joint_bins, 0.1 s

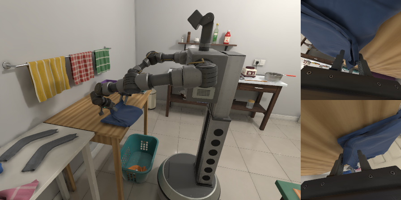R joints 87 25 -121 77 -18 21 80, 624 -89 162, 10 66 -74, -96 26 10, 36. L joints 80 -2 -129 24 -33 69 48, 653 37 162, -24 -63 -74, 96 -25 -10, 36. Torso joints 740. Base. Camera 225 977 714, 13 -90 -42, -99 -16 2

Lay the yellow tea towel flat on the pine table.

131 130 128 127 126 132 127 84 126 126 119 116 145 140 143 83 128 128 128 128
